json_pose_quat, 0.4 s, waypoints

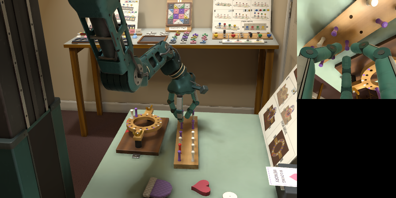R 222 416 66, 0 0 -100, -89 -45 0, 20, tips 0 -18 152, 15 9 152, -16 9 152. Base. Camera 336 -643 595, -19 90 -40, 98 19 -5
{"arm": {"position": [0.222, 0.416, 0.066], "rotation": [0.000, 0.853, -0.522, -0.001], "gripper": 0.020, "thumb": [0.000, -0.018, 0.152], "index": [0.015, 0.009, 0.152], "middle": [-0.016, 0.009, 0.152]}, "base": [0.000, 0.000, 0.000]}

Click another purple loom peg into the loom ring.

{"arm": {"position": [0.221, 0.415, 0.056], "rotation": [-0.001, 0.853, -0.522, -0.001], "gripper": 0.015, "thumb": [0.000, -0.015, 0.152], "index": [0.012, 0.007, 0.152], "middle": [-0.013, 0.008, 0.152]}}
